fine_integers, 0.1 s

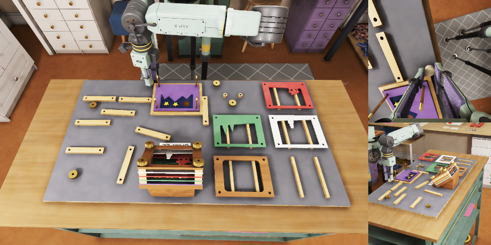R 409 -173 904, -1 0 -100, -88 48 1, 22. Base. Camera 997 -160 1508, -52 10 -85, 22 98 -2
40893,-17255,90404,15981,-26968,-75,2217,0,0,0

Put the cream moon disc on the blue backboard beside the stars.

40893,-17255,93304,15987,-26964,-65,1800,-7,5,0
